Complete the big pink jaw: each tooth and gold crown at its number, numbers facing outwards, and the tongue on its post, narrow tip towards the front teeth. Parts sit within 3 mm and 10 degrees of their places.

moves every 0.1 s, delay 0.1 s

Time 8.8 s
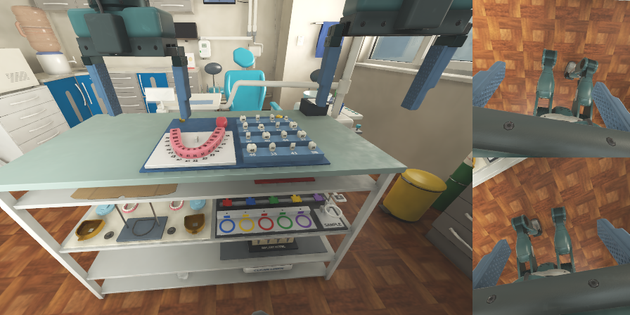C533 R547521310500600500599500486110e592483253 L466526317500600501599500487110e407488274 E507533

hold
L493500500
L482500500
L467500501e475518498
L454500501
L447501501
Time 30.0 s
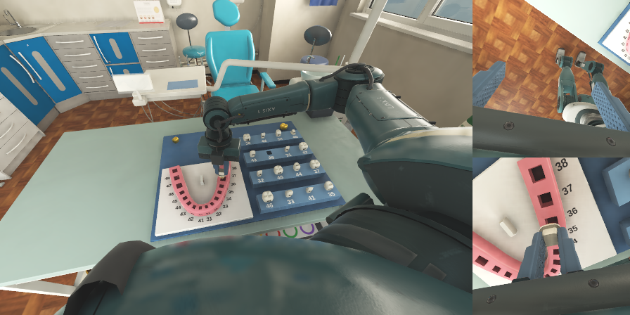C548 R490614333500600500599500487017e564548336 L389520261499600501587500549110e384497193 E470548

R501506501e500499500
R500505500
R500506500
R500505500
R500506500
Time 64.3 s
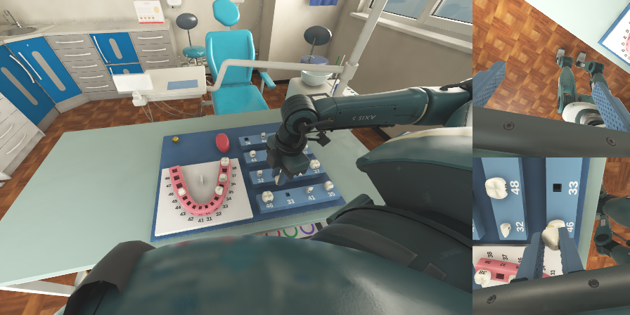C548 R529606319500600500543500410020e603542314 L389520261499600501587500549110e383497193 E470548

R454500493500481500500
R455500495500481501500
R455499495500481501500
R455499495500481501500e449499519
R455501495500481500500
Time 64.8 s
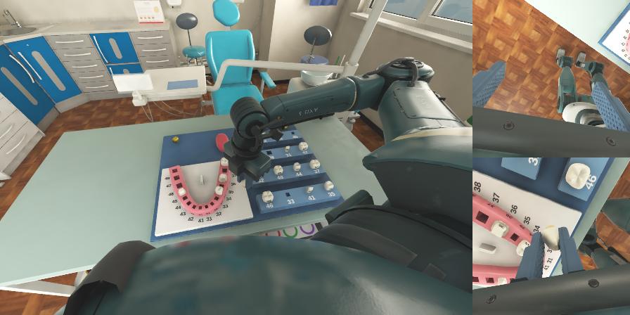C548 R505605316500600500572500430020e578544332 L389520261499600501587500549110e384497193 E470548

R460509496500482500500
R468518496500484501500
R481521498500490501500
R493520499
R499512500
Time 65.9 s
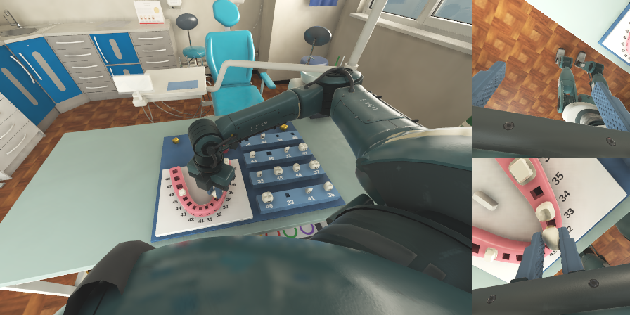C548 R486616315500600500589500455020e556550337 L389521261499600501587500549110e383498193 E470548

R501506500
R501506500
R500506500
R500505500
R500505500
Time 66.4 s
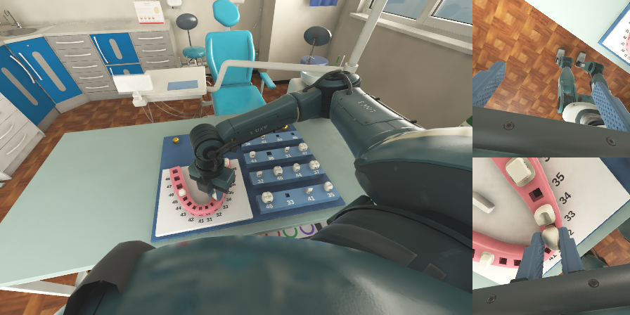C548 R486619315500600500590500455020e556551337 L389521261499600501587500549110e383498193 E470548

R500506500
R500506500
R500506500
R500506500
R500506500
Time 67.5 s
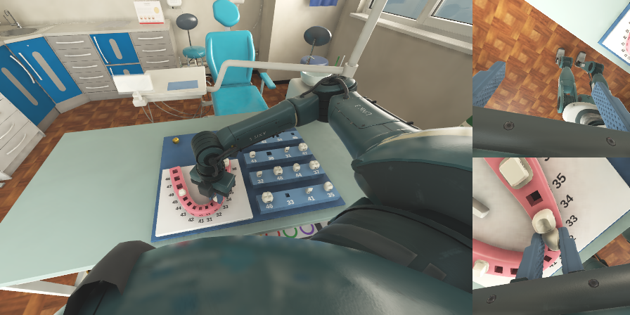C548 R486624315500600500590500455023e555554337 L389521261499600501587500549110e383498193 E470548

hold
R500495500
R500486500
R502476502500502500500
R506469504500505500503
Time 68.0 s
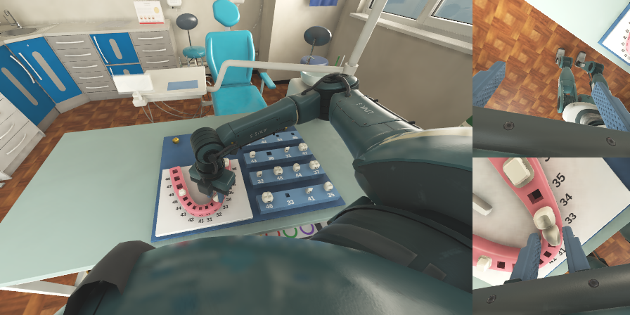C548 R486620315500600500589500455029e556552337 L389521261499600501587500549110e383498193 E470548

R512471509500510500500
R519483514500514500500
R524493518500517500500
R526499519500518500500
R527501519500519500500
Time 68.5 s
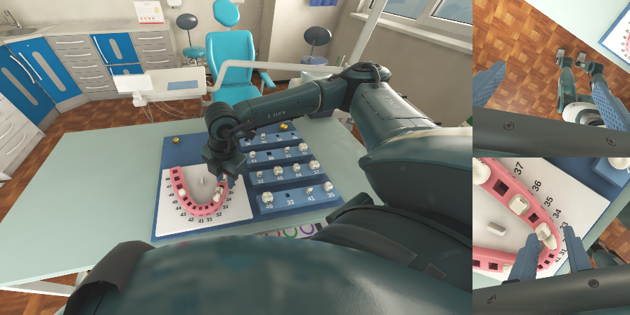C548 R495610321500600500576500436032e566547336 L389521261499600501587500549110e383498193 E470548

R527501519500519500500
R526500519500518500500
R526500520500518500500e524493489
R526501520500518499500e523494489
R526500520500518499500
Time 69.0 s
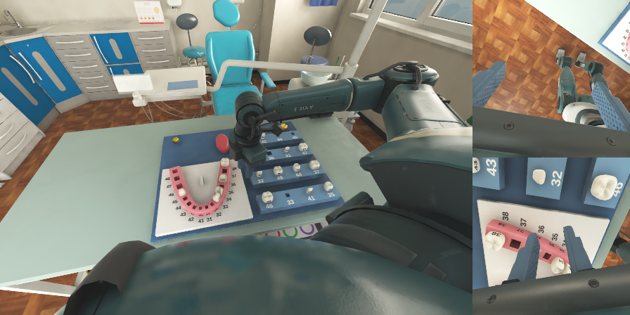C548 R510609331499600500550500413032e583544330 L389521261499600501587500549110e383497193 E470548

R525504518500518500500
R522511516500518500500
R516515511501515500500
R508515506501511500500
R502511502500507500500
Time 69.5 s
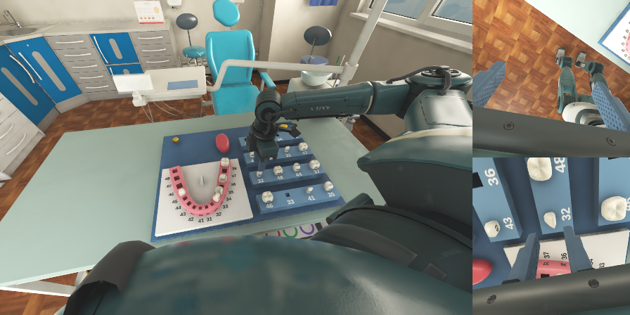C548 R521614339499600500521500402032e592545323 L389521261499600501587500549110e383497193 E470548

R500505501
hold
hold
R499505499
R499512499
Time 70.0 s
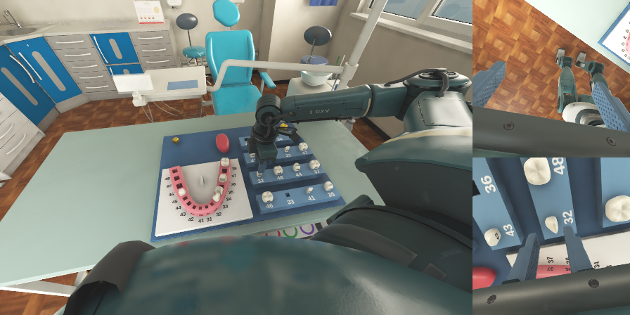C548 R521616339499600500517500401032e593546323 L389521261499600501587500549110e383498193 E470548

R500518499
R500520500
R500518500
R500513500
R500506499
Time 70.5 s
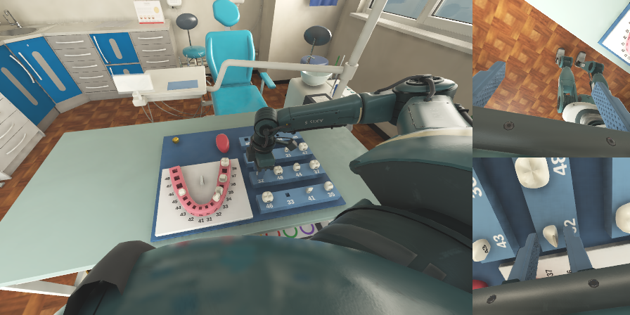C548 R521625339500600500517500401032e591549324 L389521261499600501587500549110e383498193 E470548

R500502500
hold
R500500500500499500477
hold
hold
hold
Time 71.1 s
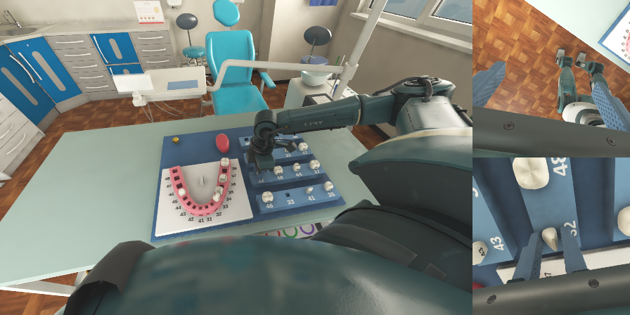C548 R521626339500600500517500402020e591549324 L389521261499600501587500549110e383497193 E470548

hold
hold
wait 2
R500489500
R499477500
R495463497500496500500
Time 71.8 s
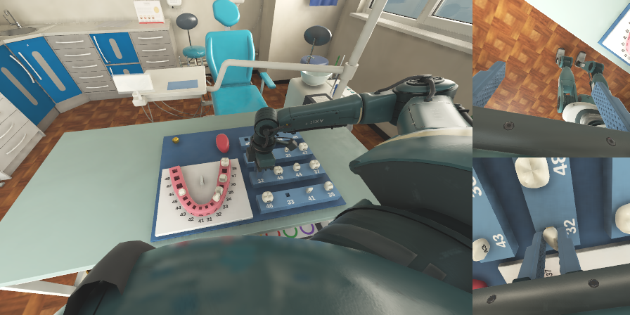C548 R521623339500600500517500402016e591549324 L389521261499600501587500549110e383498193 E470548

R490456492500492499500e498486503
R477463483500487499500e485488511
R464476473499484500500e470494518
R457489467499483500500e460500521
R456497465500484500500e454503520
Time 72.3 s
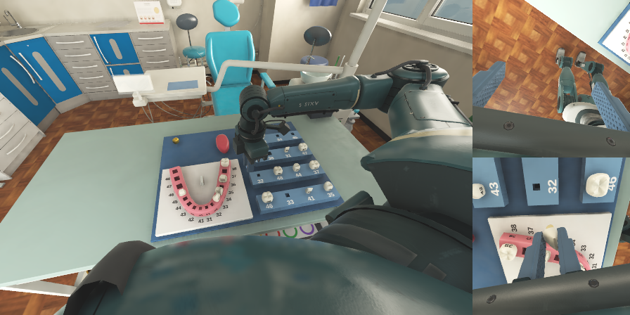C548 R509606330500600500538500407016e585544328 L389521261499600501587500549110e383498193 E470548

R455500465500484500500e447504518
R456501465499483500500e448504515
R460509468499483500500e450506510
R466517473500485501500
R480521484500491501500
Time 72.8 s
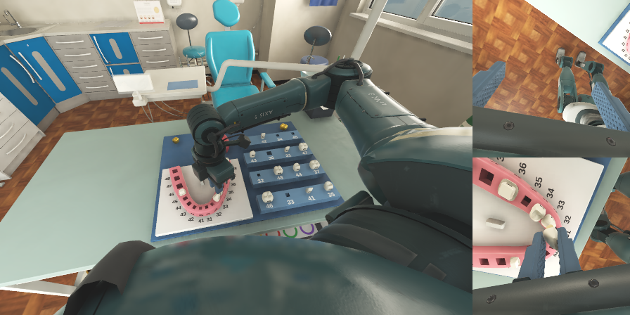C548 R486608313501600500564499423016e558546337 L389521261499600501587500549110e383498193 E470548

R493522494
R499514499
hold
hold
hold
R501501501
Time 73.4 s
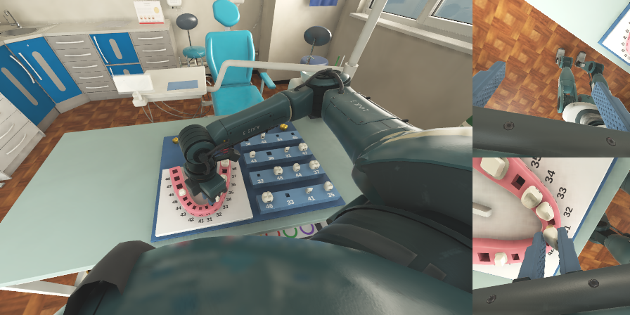C548 R482616310500600500568500427016e551551337 L389521261499600501587500549110e383498193 E470548

R501503501
R501505500500499500500
R501506500
R500506500
R500506500
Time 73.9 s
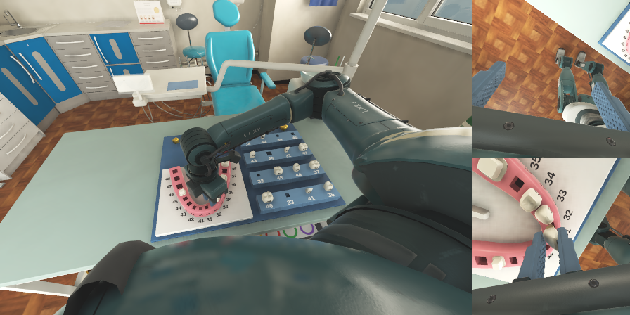C548 R483618310501600500569500427016e551552337 L389521261499600501587500549110e383498193 E470548

R500505500
R500505500
R500506500
R500506499
R500506500
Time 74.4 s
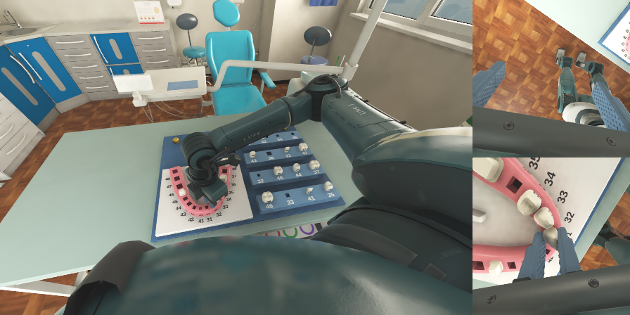C548 R483621310500600500569500427016e551553337 L389521261499600501587500549110e383498193 E470548

R500506500
R500505500
R500503500
hold
hold
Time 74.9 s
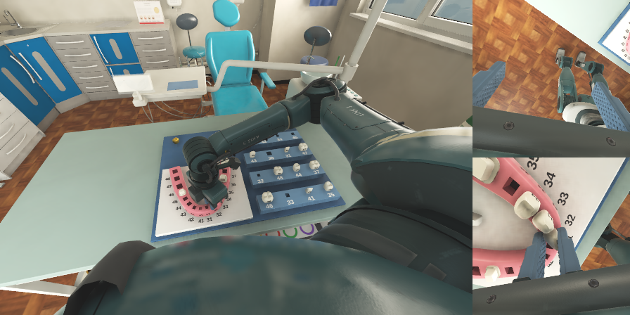C548 R483623310500600500569500427016e551555337 L389521261499600501587500549110e383498193 E470548

R500500500500500500510
R500500500500500500509
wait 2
R500499500
R500491500
R501480501500501500505
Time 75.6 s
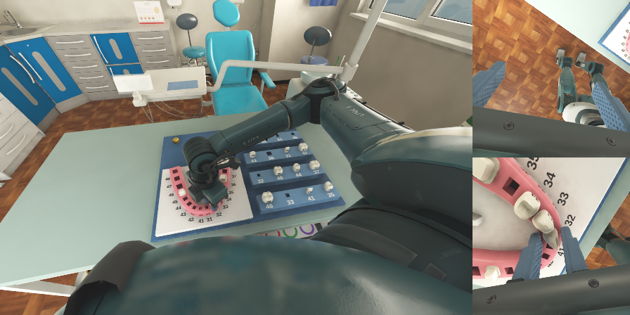C548 R483623310500600500569500427025e551555337 L389521261499600501587500549110e383498193 E470548

R508470507500502500500
R516466515500504500500
R527476524500507500500
R537491532500509500500
R543500537500510499500
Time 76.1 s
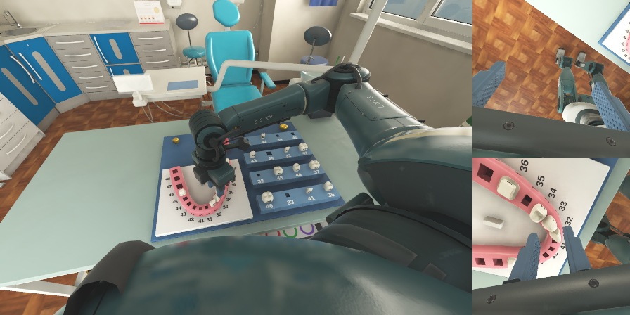C548 R490610316500600500564500423030e561547337 L389521261499600501587500549110e383498193 E470548

R543501538500510499500
R542500537501510500500e545492482
R541500536501509500500
R542500537500509499500
R543501537500510499500
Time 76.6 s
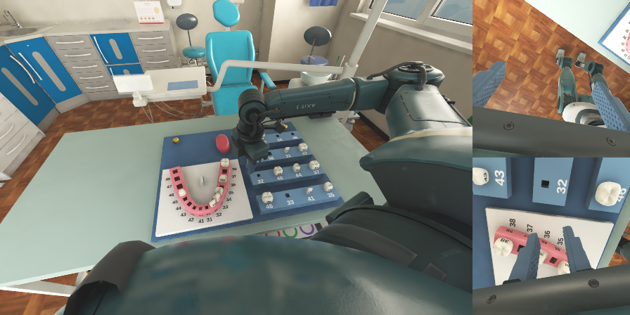C548 R513610335500600500549500413030e586544328 L389522261499600501587500549110e383498193 E470548

R542500537501510500500
R541500537501510500500
R541500536500510500500
R542501537500510499500
R541504535500510499500
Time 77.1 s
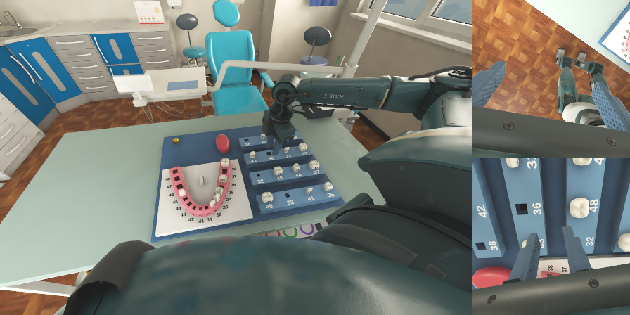C548 R536610355500600500532500405030e599543318 L389522261499600501587500549110e383498193 E470548

R537508531500509500500
R525514522501507500500
R511518510501505500500
R503513503
hold
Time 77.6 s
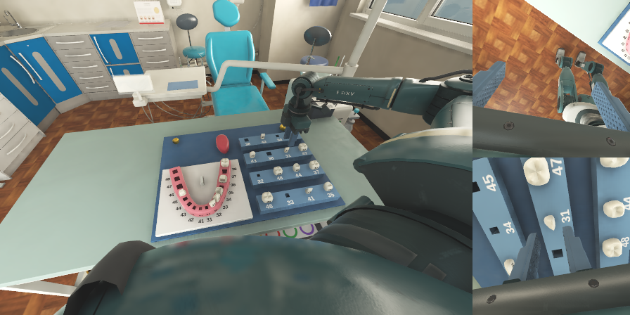C548 R552615368500600500517500401030e602544315 L389522261499600501587500549110e383498192 E470548

hold
hold
hold
R499505500
R498512500
R498518501
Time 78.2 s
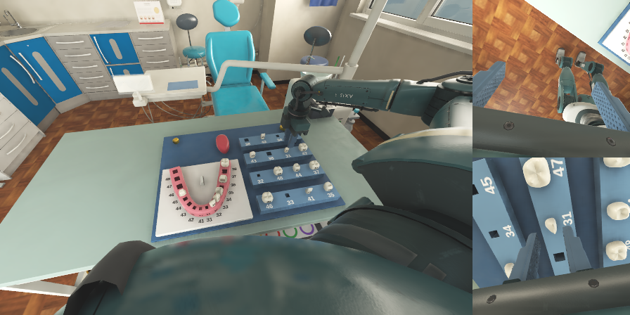C548 R552617368500600501517501401030e602545316 L389522261499600501587500549110e383498193 E470548

R498521501e493501507
R499519500499500500500e494502505
R499512500e496504503
R500507499e499501501
hold
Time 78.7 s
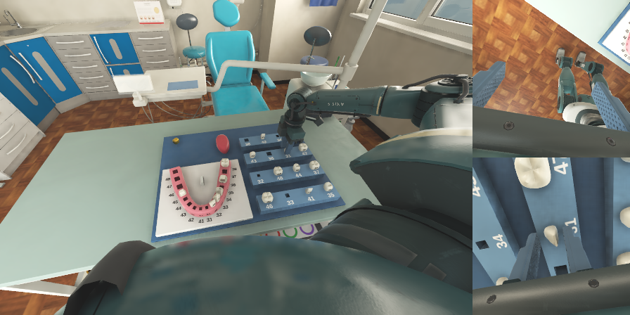C548 R551627369500600499517499401030e599546318 L389522261499600501587500549110e383498192 E470548

R500500500
R500500500500500500478
hold
R500500500
hold
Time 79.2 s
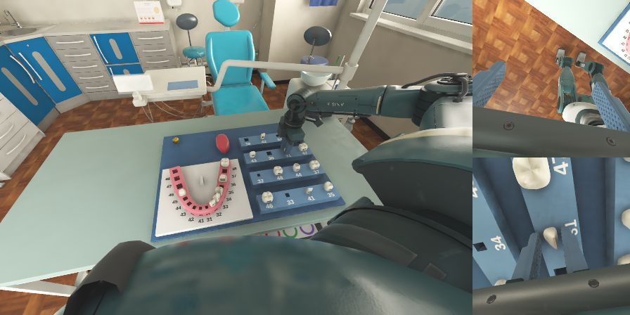C548 R551627369500600500517500401022e599546318 L389521261499600501587500549110e383498193 E470548

hold
hold
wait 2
R500490500
R499477500
R496464497
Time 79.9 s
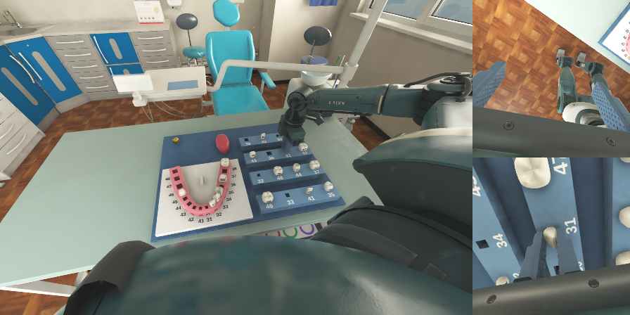C548 R551624369500600500517500401015e599545318 L389521261499600501587500549110e383498193 E470548

R491456492500499499500
R479463482500498499500
R467476472
R460489466500498500500
R458497465
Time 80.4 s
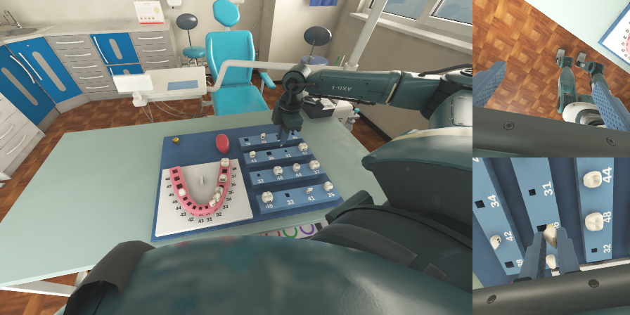C548 R540606360501600501519500402015e601542317 L389521261499600501587500549110e383498193 E470548

R458500463499498500500
R458500464499498500500e479499517
R458500464500498501500
R458500464500498501500
R458500463
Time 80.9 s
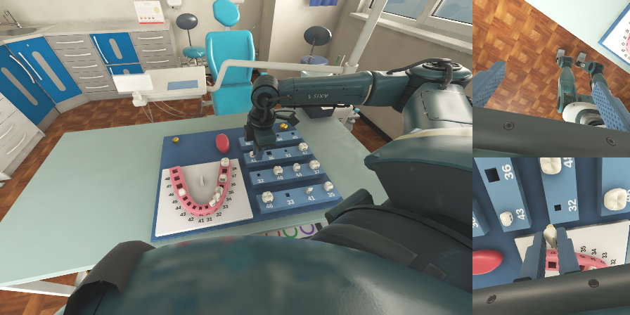C548 R517606340501600501522501403015e591542325 L389521261499600501587500549110e383498193 E470548

R458500463499498500500
R458500464
R458500464500498500500
R458500463500498501500e450500513
R459501464500498501500e448501509
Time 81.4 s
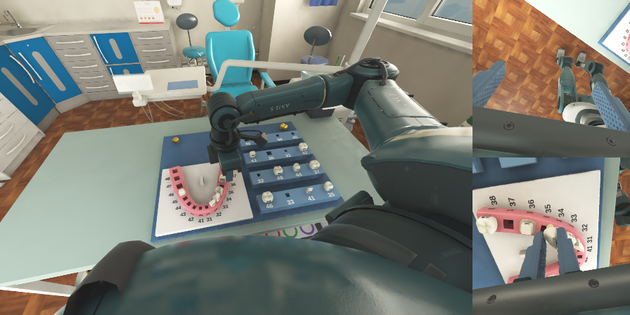C548 R494606321501600501526500403015e568545335 L389521261499600501587500549110e383498193 E470548

R463509467500498500500
R469519472
R482523484
R494521495
R500513500
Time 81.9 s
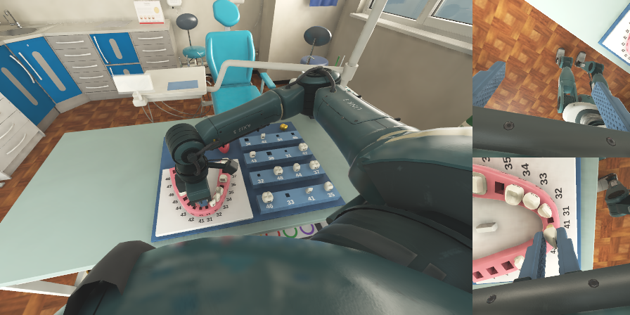C548 R478614308501600501528500404015e545550338 L389521261499600501587500549110e383498193 E470548

hold
hold
hold
R501500501500499500500
R500502501499499501500
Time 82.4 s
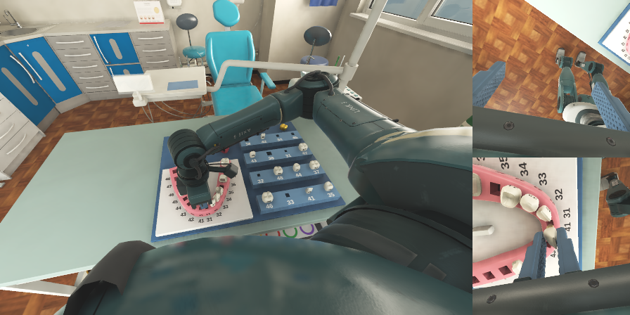C548 R478616308501600501528500404015e545552337 L389521261499600501587500549110e383498193 E470548

R500504501
R500505501
R500506500
R500506500
R500506500
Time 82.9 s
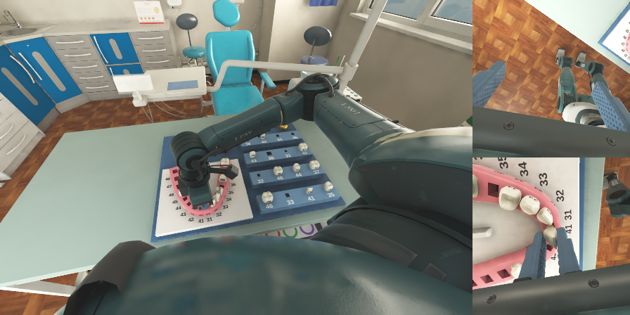C548 R478619308500600500529500404015e546553337 L389521261499600501587500549110e383498193 E470548

R500506500
R500506500
R500505500
R500505500
R500506500
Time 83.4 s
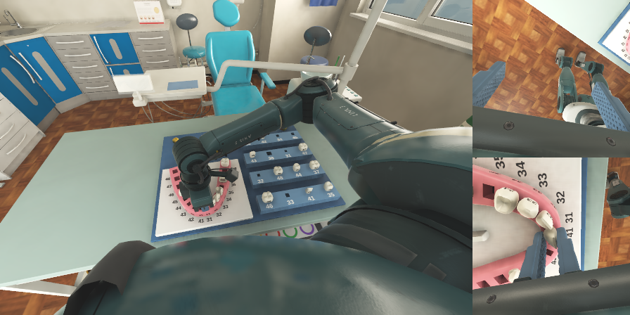C548 R478622308500600500529500404015e546554337 L389521261499600501587500549110e383498193 E470548

R500505500
R500503500
hold
hold
R500500500500500500510
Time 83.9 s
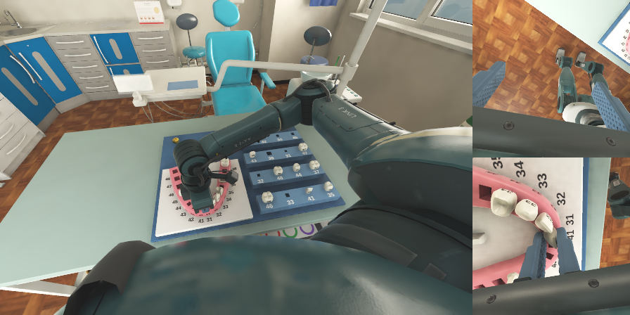C548 R478623308500600500529500404015e546555337 L389521261499600501587500549110e383498193 E470548

R500500500500500500509
hold
hold
R500497500
R500489500
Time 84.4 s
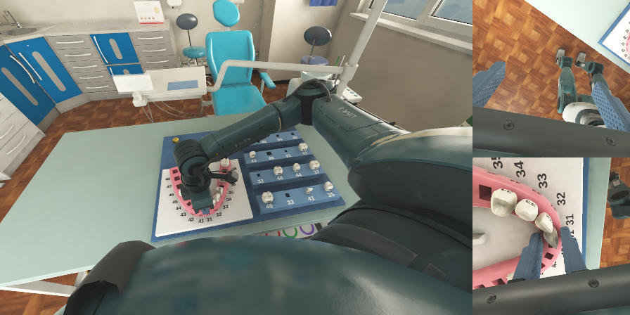C548 R478623308500600500529500404024e546555337 L389521261499600501587500549110e383498193 E470548

R502479501500500500506
R509468502
R519466504500501500500
R534479507500502500500
R546493509
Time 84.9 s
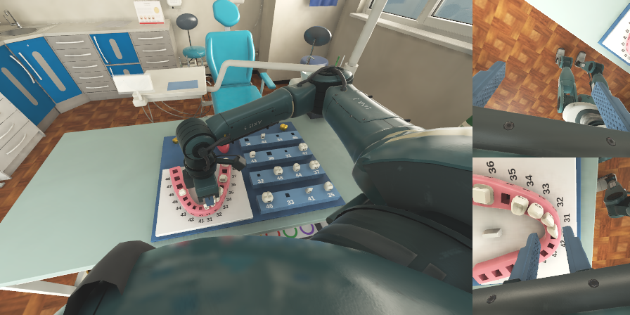C548 R484610309500600500528500404030e551549338 L389521261499600501587500549110e383498193 E470548

R552499510500502500500e558493489
R552500510e559491484
R551500510500502499500
R550501511500502499500
R551501513500502499500
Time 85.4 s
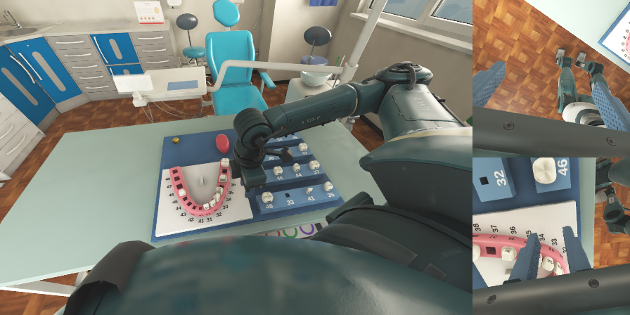C548 R512609314500600500524500403030e581545330 L389522261499600501587500549110e383498193 E470548

R551500515500502500500
R550500515500503500500
R550500513
R552500510500502499500
R551502506500502499500
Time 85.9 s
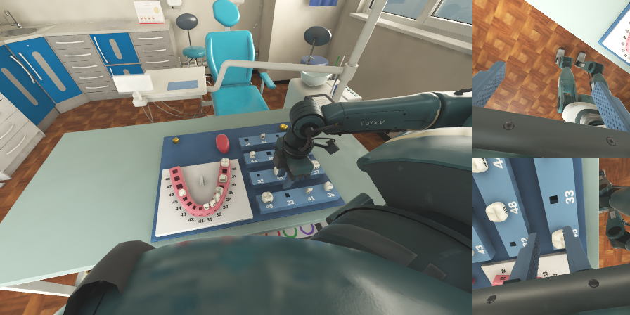C548 R539609321499600500521500402030e609542307 L389521261500600501587500549110e383498193 E470548

R548506504500502499500
R541511503500502499500e517495463
R525516502e509500480
R510516502501501500500
R502509501
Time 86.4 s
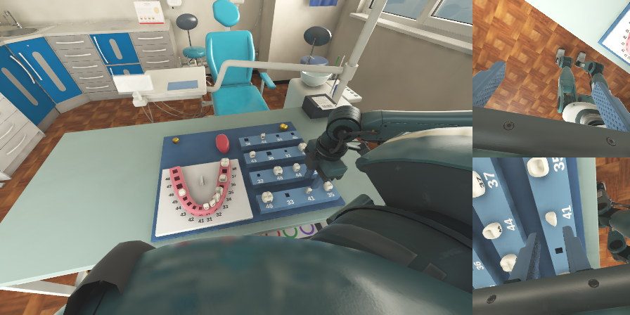C548 R559615322499600500517500402030e621539286 L389521261499600501587500549110e383498193 E470548

hold
hold
R500506499
R500513499
R500519499
